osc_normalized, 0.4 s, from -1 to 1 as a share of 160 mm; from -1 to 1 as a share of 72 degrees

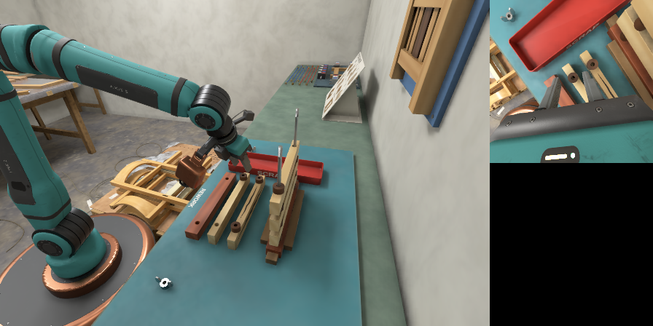R 643 255 876, 15 38 -91, 93 -36 0, 42. Camera 889 -302 1270, -33 78 -54, 93 36 -4

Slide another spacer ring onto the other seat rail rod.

[0.006, 0.003, -0.168, 0.000, 0.000, 0.000, 0.23]
